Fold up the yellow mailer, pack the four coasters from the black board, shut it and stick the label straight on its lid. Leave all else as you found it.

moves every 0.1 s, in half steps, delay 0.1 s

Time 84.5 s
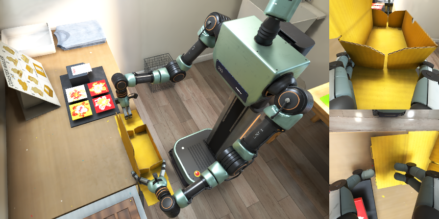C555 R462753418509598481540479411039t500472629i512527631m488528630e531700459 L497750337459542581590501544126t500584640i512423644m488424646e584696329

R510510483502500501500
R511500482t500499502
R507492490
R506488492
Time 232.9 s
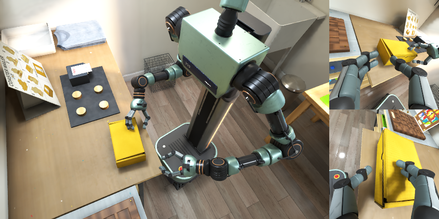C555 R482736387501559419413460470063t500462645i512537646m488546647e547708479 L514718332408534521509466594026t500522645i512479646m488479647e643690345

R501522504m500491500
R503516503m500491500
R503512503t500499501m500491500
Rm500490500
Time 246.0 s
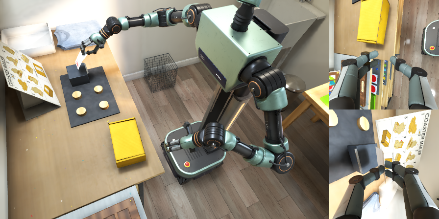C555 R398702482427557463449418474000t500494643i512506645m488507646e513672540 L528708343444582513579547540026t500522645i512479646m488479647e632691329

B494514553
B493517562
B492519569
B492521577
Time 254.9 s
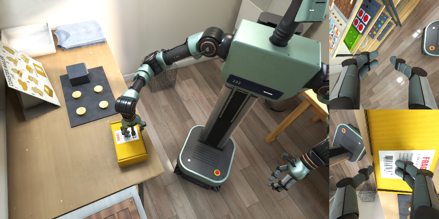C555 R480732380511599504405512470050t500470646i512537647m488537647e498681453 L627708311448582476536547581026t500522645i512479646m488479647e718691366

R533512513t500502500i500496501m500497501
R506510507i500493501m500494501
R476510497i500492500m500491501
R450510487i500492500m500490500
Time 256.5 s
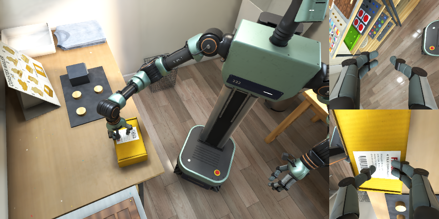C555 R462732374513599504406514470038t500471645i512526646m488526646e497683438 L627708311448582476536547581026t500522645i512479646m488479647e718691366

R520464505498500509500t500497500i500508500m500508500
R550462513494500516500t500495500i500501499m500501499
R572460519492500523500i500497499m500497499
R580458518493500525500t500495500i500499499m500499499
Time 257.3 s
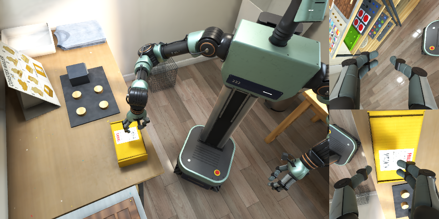C555 R483717378488599496406487470058t500462645i512537646m488537647e493670459 L627708311448582476536547581026t500522645i512479646m488479647e718691366

R555472511494500516500t500497500
R548476509496500514500
R540480509497500511500
R531484507498500509500t500499500m500501500
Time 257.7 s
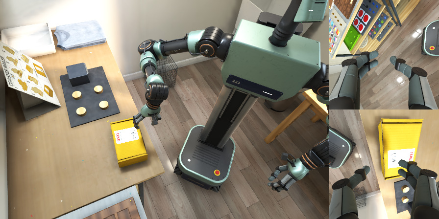C555 R494712379477597492408475471065t500459645i512540646m488540646e495673460 L627708311448582476536547581026t500522645i512479646m488479647e718691366

R518490505
R507496502499500502500
hold
hold
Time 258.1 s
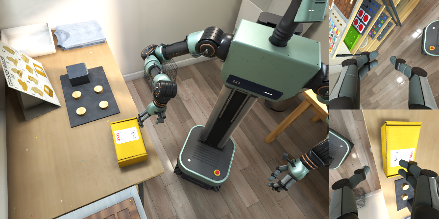C555 R497710380473596491409472471065t500458645i512540646m488541646e497677460 L627708311448582476536547581026t500522645i512479646m488479647e718691366

hold
hold
hold
hold
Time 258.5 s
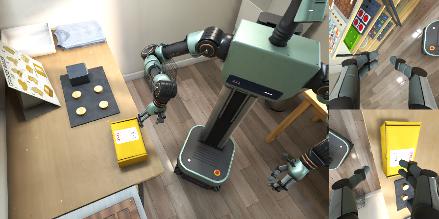C555 R497710380473596491409472471065t500458645i512540646m488541646e497677460 L627708311448582476536547581026t500522645i512479646m488479647e718691366

hold
hold
hold
hold
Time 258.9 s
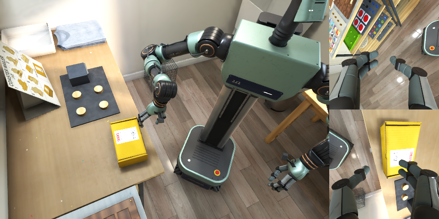C555 R497710380473596491409472471065t500458645i512540646m488541646e497677460 L627708311448582476536547581026t500522645i512479646m488479647e718691366

done
